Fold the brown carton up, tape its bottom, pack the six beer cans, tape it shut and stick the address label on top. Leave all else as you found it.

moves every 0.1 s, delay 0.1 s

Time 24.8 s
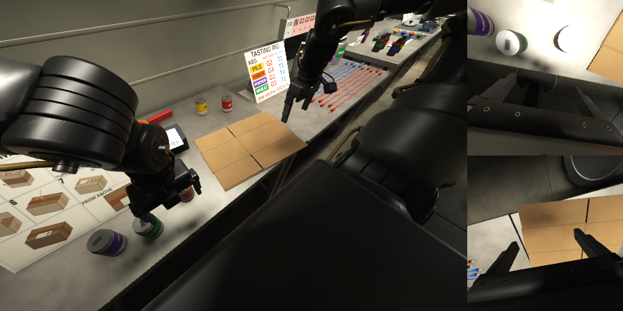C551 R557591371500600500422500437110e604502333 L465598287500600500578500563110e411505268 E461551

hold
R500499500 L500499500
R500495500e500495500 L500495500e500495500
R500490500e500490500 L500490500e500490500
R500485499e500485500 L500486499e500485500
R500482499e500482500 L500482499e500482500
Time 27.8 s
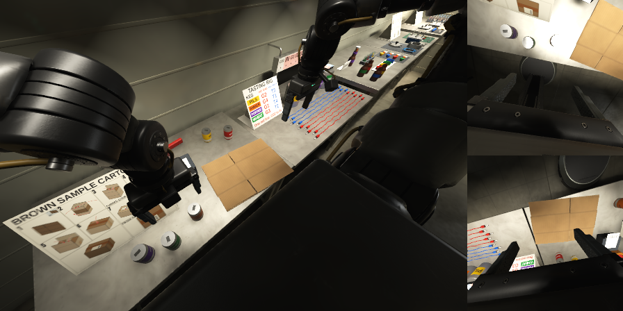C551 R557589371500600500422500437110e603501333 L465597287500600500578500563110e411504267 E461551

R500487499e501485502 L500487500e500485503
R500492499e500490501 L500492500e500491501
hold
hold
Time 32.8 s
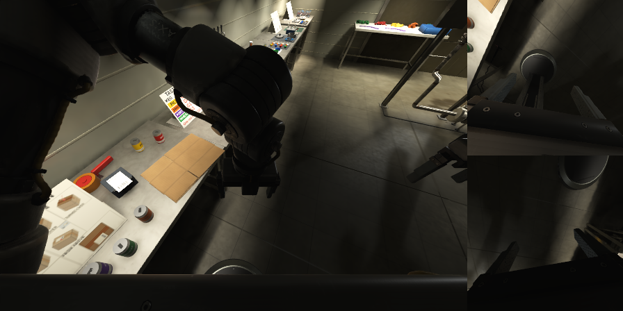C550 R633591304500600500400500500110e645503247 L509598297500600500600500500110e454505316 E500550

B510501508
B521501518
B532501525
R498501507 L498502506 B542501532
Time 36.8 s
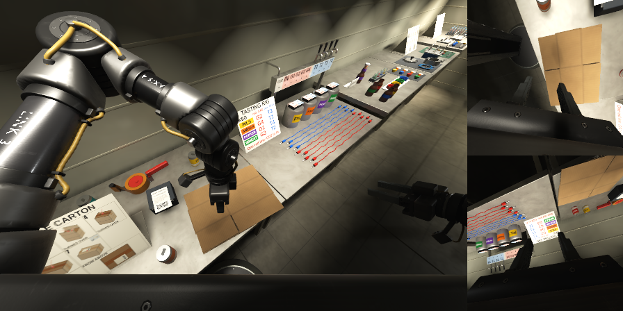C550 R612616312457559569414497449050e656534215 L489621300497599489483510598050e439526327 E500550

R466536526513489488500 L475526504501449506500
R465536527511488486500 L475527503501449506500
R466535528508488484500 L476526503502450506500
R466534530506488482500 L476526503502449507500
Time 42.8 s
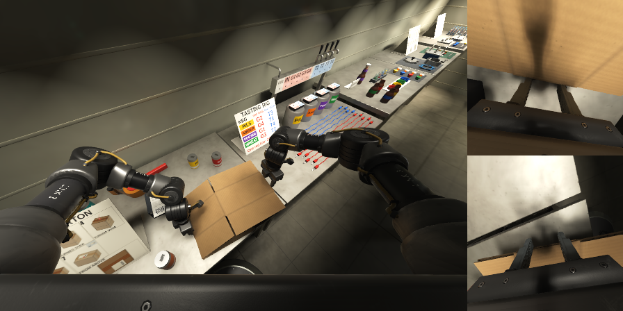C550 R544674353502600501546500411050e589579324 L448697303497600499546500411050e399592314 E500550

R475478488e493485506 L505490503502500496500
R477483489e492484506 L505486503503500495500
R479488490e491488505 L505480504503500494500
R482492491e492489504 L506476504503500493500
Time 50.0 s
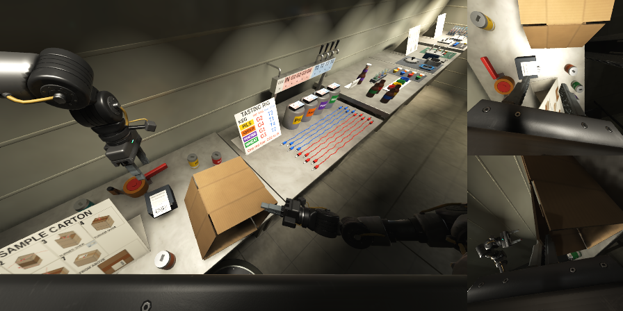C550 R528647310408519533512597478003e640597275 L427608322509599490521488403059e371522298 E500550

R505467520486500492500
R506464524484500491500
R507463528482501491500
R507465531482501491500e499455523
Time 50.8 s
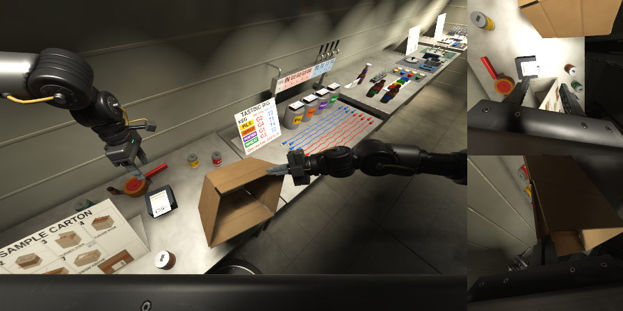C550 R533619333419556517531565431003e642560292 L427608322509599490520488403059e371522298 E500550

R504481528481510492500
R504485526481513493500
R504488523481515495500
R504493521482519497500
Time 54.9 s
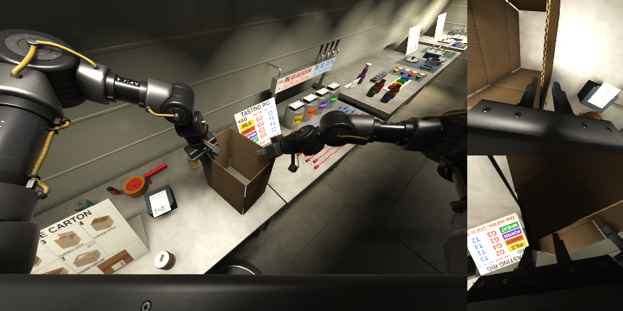C550 R530627361448573544423482439030e624559310 L476630349514598511424517438030e415532325 E500550

R508492495 L500492499
R512485492 L499485499
R511482491 L497480498
R507481491501497499540 L497479497500500500530
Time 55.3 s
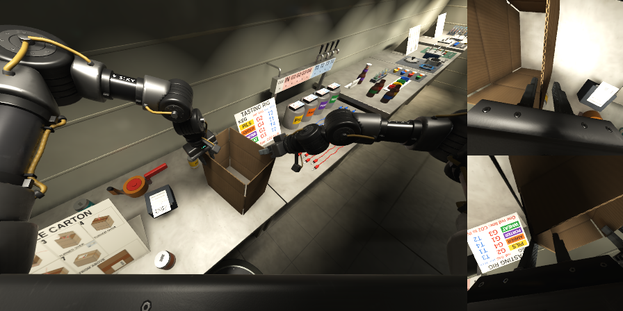C550 R533624359448573544423482438030e626557308 L475627349514598511424518438030e413530324 E500550

R502479490503488493540 L498480498499497500500
R498477490506479487540 L500483502497493500500
R494481488508470483540e487468509 L503486510494487500500
R492487485510464479540 L505490516491479501500
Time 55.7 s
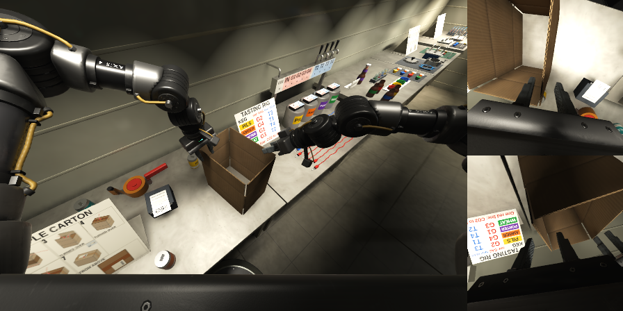C550 R534615355448576539433492426053e628550307 L474618349513599510427517434046e412524323 E500550

R491491483511461478540 L506494522489472501500
R490493482511461477529 L505496525489467502500
R490493482511462477500e465467516 L502495529489465503500e529504505
R489493482510463476500e461464515 L500494530490466503500
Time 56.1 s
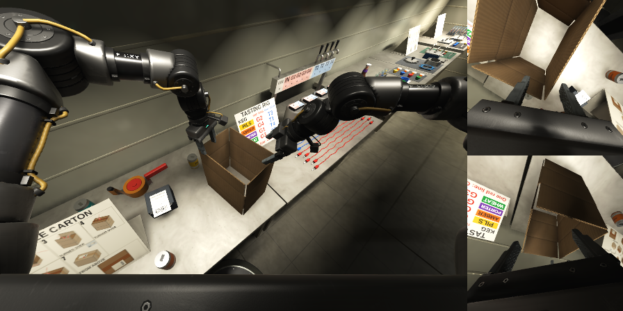C550 R530610347459588524493523403110e614533314 L477615359509600498464502407060e424526326 E500550

R490495482509464476500e456467514 L500495530492469503500
R491498484508467477500e455472512 L500498527494473502500
R495503489505477483500 L500504519496482501500
R498507494502486490500 L500508510498490501500
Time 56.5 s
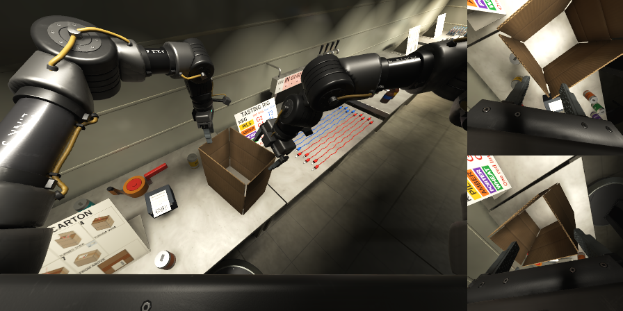C550 R526608340479596519549527417110e597522319 L477613371509599490507489401060e437530327 E500550

R500507497501493494500 L500507504499495501500
R500504498501496497500 L501503502
R500501499 L501501501
hold
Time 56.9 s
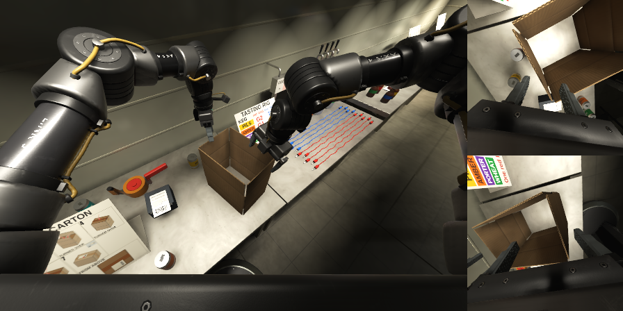C550 R526611339485597519560524424110e593521320 L477616372509599489513487402060e439532328 E500550

hold
R498501508500494500500 L499502496500492500500
R497503516500488500500 L499504493500486500500
R497512514500490500500 L498513495500489500500
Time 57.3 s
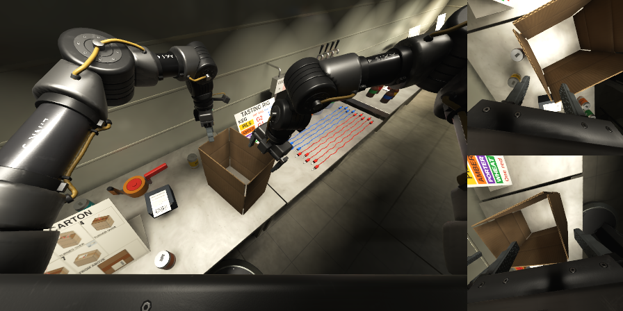C550 R525611341484597518564524427110e593523321 L477616372509599489521488403060e435533328 E500550

R498521507500495500500 L499522498
R499528502500498500500 L500527500500499500500
R499528502 L501526499
R494516506e491509505 L506515494499500499500
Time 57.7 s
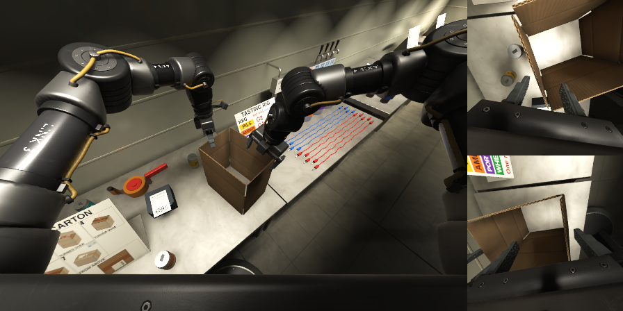C550 R525619344483597517570524432110e593529323 L477624371510599490527488405060e434538329 E500550

R488504511 L510504490498500498500
R484499514 L512500487496499496500
R483501514 L513502486495499494500
R482505516 L514505487493499493500
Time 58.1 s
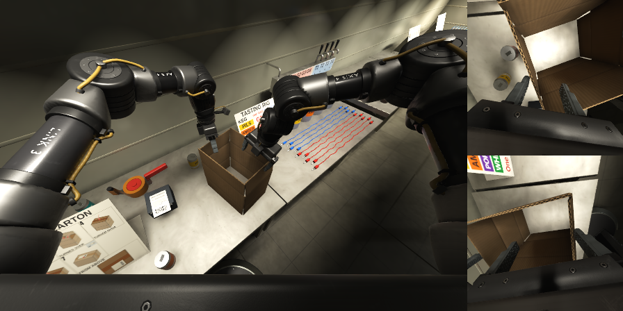C550 R520623349483597517570524432110e586532326 L481628367514598486528483406060e433542330 E500550

R482509517500499501500 L514507487492499493500
R483513515 L514510488492499493500
R484515513501499500500 L513512489492498492500
R486518511500499499500 L511514490493498492500
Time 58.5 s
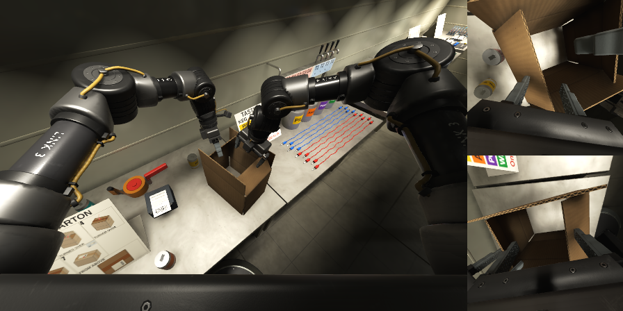C550 R513628355483597516570523433110e578537328 L486631362524594477528471408060e432548330 E500550

R488521510498500498500 L509514492493498493500
R490525508494500494500 L507513494493499494500
R492528506491500491500 L505512496493499494500
R495527504491500490500 L504511497493499494500
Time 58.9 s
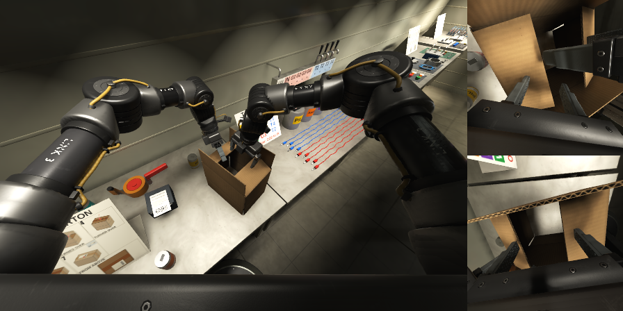C550 R509637358490599509573513433110e564543330 L489636360533589470527460413060e433554330 E500550

R497524502493500492500 L503510497494499495500
R499517501496500495500 L503509497496499497500
R500511500 L503507497
L502505498
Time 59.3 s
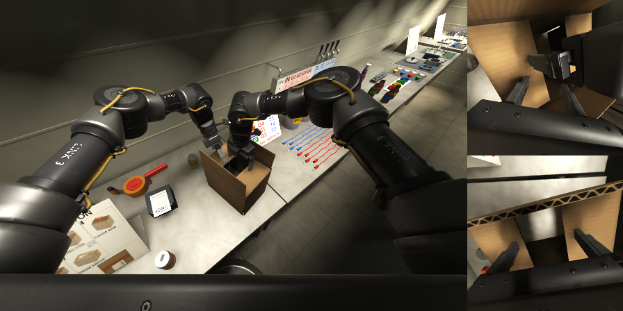C550 R508645359500600500573500432110e554548329 L490639359539585465527453416060e435558330 E500550

hold
hold
hold
L497486503500500500524
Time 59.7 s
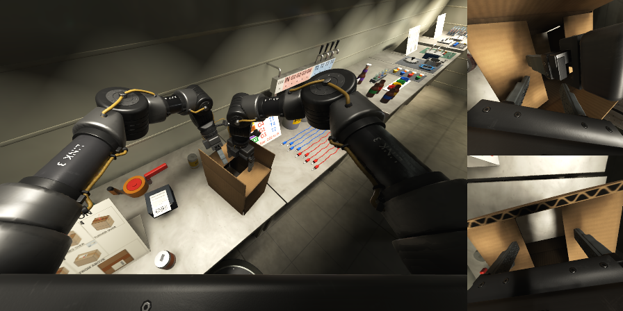C550 R508646359501600500573499432110e554549329 L490640359539585465527453416060e435558330 E500550

L492469506500501500500
L487453507503503500500
L485449502507505500500
R501502500 L485456493515511500500
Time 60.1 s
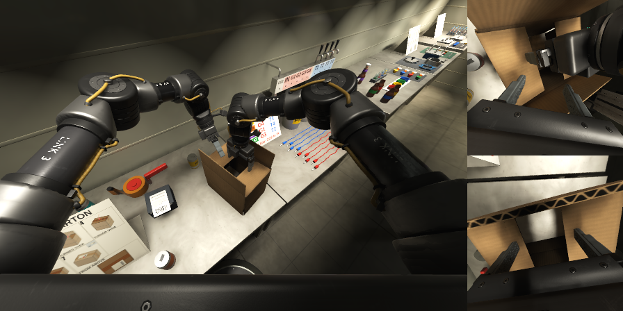C550 R508646359500600500573500432110e553549329 L486626361538586467524456414082e432550330 E500550

L486467484523516500500
L487479478528520500500
L489491474533524500500
L490502470536526501500
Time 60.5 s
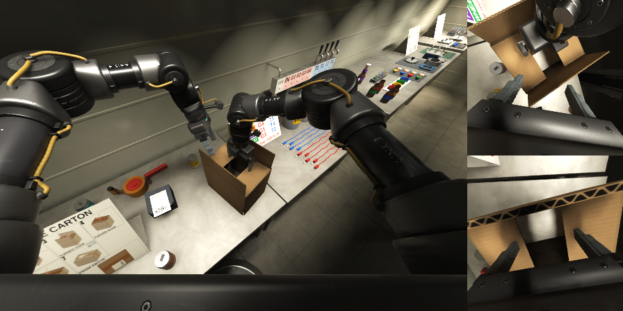C550 R508646359500600500573500432110e554549330 L481614354532594491501490400084e411539326 E500550

L490510467539527501500
L489518465540529501500
L489529465538528500500
L491536469534524500500
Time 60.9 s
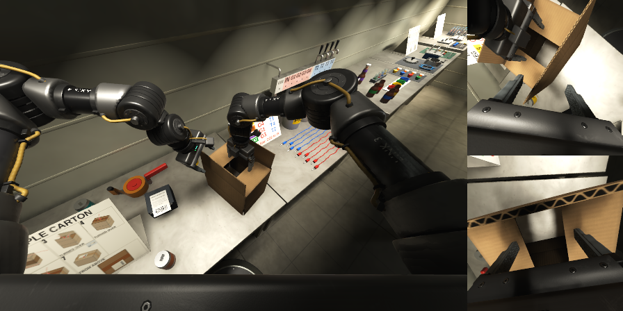C550 R508646359500600500573500432110e554549330 L476619340536588532462545419084e394541320 E500550

L496539482522515500500
L501537496511507500500
L507523508
L511507513
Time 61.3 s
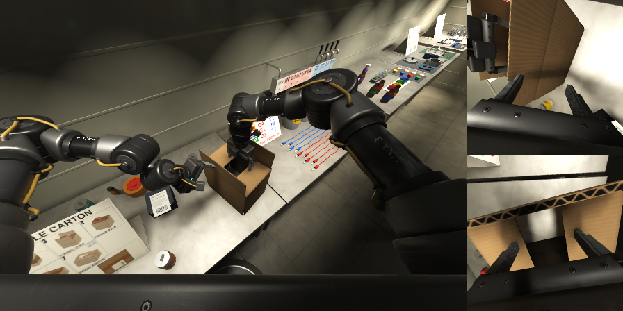C550 R508646359500600500573500432110e554549330 L475635334543577548449564443084e384568314 E500550

L515501515
L515503516
L516506517
L515509517
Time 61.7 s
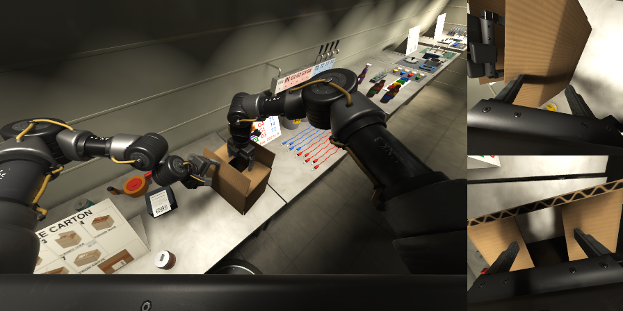C550 R508646360500600501573500432110e554549330 L480636340543576548449565443083e387568316 E500550

L514514515e514507506
L512516514e512509504
L510518512
L508519509499500501500
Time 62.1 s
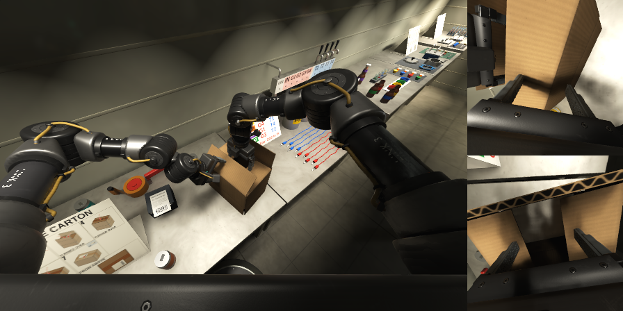C550 R508646360500600501573500432110e554549330 L485641345544576548449565444084e392572318 E500550

L506520507
R500499499499500500460 L504520505
R500485499499500500460 L502519503
R500468499500499501460e504473498 L501517502
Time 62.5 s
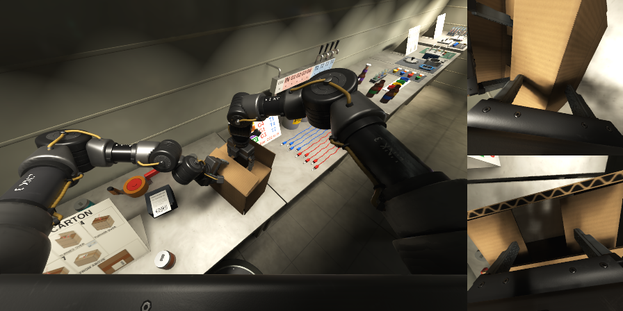C550 R508645360500600500573500432110e554548329 L488647348544576548449565444084e394578317 E500550

R501453500500495501460e508464497 L500511501
R503445503500489502460e510460495
R506449507499475504471
R510459510499461505500
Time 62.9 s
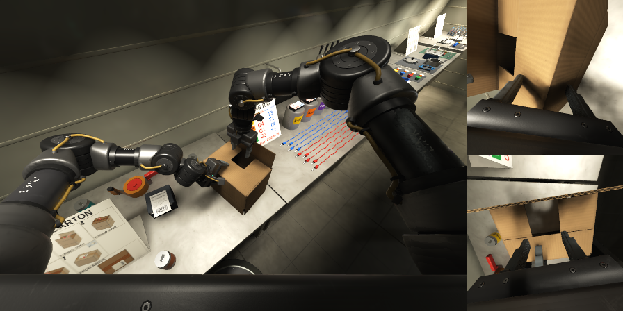C550 R509625360498600500581502442055e557535328 L488650348544576548449565444085e394581317 E500550

R511473513499453507500 L500504500
R512486514499450508500
R513496514500450507500
R514503514500450507500
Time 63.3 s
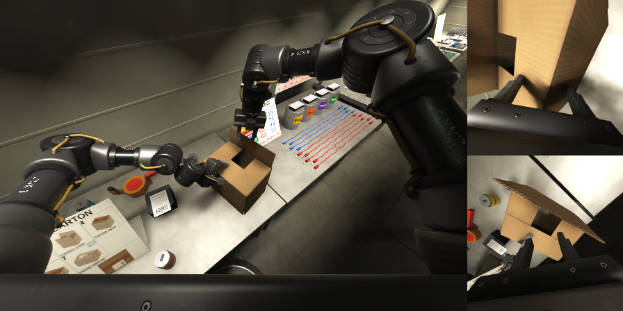C550 R513614365489599495599511507048e562524326 L488650348544576549449565444084e394581316 E500550

R514511514500451507500e496511503
R512520513500457507500e493521506
R508531509500471505500e494531508
R502533502500485502500
